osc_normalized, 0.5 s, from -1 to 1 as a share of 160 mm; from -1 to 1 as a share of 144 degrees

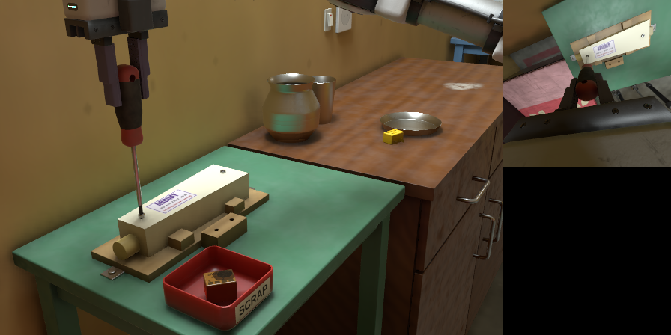R 743 330 1012, 0 0 -100, -11 -99 0, 31. Base. Camera 243 770 1179, 54 -75 -39, -82 -57 -3

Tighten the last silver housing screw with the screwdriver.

[0.026, 0.012, -0.001, -0.001, 0.001, -0.420, 0.61, 0.000, 0.000, 0.000]
